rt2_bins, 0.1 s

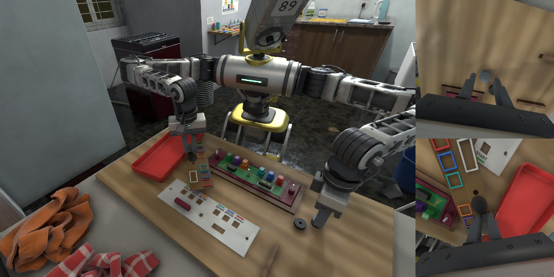R 387 -115 75, 0 0 -100, 57 -82 0, 14. L 454 295 57, 0 0 -100, 98 -18 0, 39. Base. Camera 828 184 508, -71 -37 -60, -44 90 -3

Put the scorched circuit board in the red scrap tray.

0 119 114 127 127 127 108 236 128 128 128 128 128 128 165 128 128 128
